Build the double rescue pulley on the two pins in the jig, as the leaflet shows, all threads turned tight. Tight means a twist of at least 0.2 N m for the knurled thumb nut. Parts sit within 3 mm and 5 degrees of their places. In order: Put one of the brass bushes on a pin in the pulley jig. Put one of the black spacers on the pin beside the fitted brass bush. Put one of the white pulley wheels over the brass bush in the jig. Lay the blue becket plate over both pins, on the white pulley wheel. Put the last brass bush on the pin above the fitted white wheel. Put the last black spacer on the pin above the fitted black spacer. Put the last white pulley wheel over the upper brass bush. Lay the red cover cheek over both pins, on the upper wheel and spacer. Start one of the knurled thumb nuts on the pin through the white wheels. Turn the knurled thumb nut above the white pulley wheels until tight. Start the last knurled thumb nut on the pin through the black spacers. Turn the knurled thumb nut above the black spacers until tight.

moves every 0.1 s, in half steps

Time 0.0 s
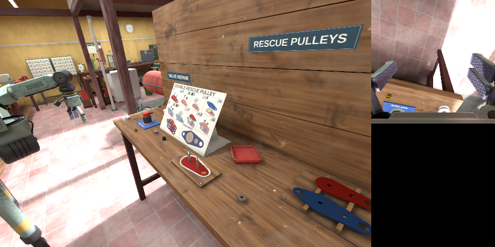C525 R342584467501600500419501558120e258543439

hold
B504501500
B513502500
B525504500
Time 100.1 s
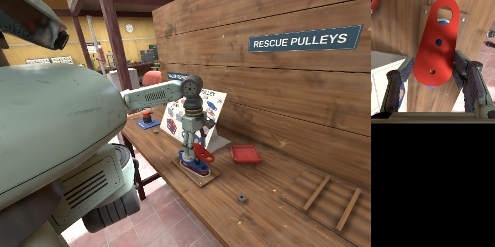C525 R504592389501600500432501427070e418550399

R462516528e456486472
R485512512e479484483
R495504505
hold
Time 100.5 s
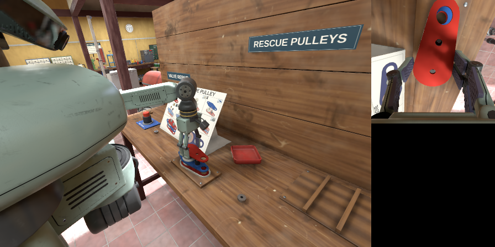C525 R500594392500600500432500427070e411548395

hold
R500504498
R500508498
R500512498
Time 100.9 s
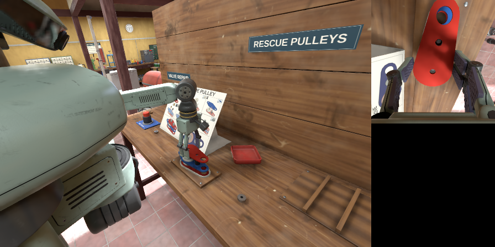C525 R500595392500600500432501427070e411549395

R500514500
R500518500
R500522500
R500518500
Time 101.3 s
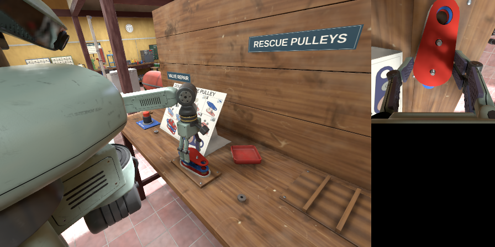C525 R500599392500600500432500427070e411550395

R500512500
hold
hold
hold
R500500500500500500512
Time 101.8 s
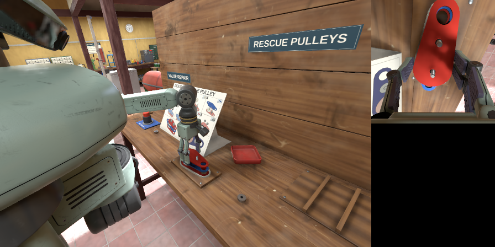C525 R500600392500600500432501427070e411551395

hold
hold
hold
hold
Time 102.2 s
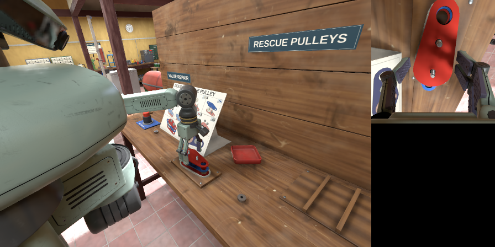C525 R500600392500600500432501427082e411551395

hold
R500486500500500500464
R500462500
R509446487500492500500
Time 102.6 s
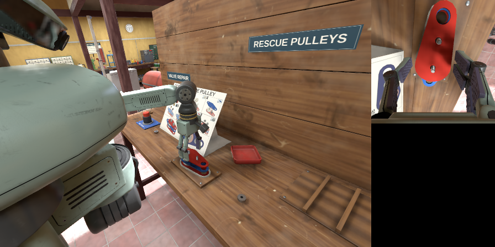C525 R500595392501600500432501426073e411549395

R529442466500480500500
R548456445500470500500
R559480431500466500500e567460514
R565494422500462500500e583480524
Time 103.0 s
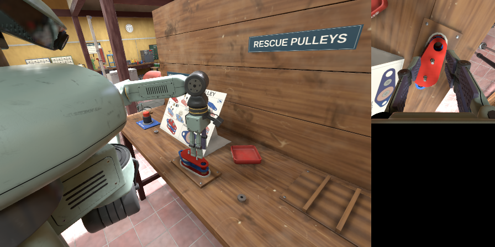C525 R511587379500600501450501413046e421539396

R567500421500460500500e594496530
R569502421500460500500e602502530
R569500421500460498500e605502523
R567504423498460499500e605504515
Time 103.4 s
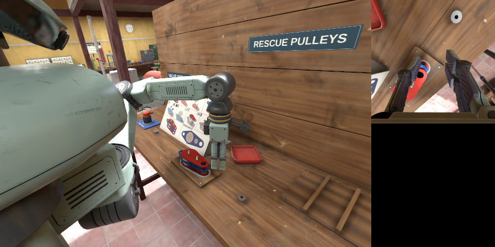C525 R525587362500600501478501403046e443538401

R565508424498460499500e608510510
R560524429500460498500e604512503
R551544440500460498500e587524503
R535554458500464498500e564536507
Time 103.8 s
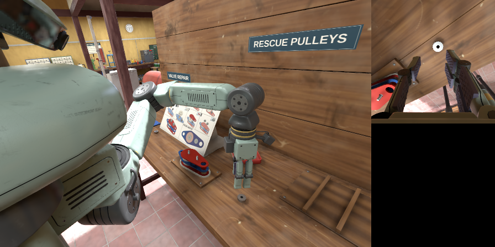C525 R537594348499600501507501400046e465541402

R518552481500470498500e531528507
R505536495500480498500
hold
hold
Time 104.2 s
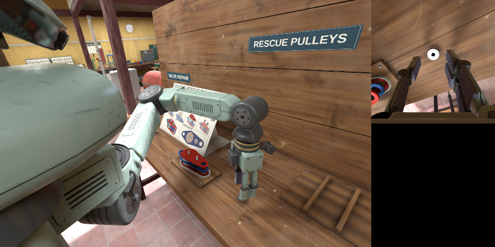C525 R538600346500600501519501402046e469544403

hold
hold
R500516500
R500530500
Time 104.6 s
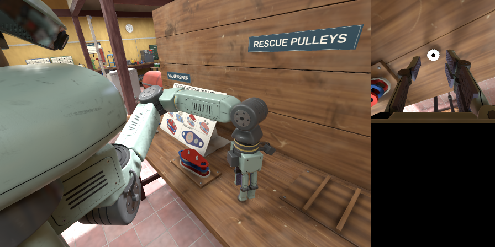C525 R538602346500600500518500402046e469545403

R500538500
R500538500500500500489
R498532500
R500522500
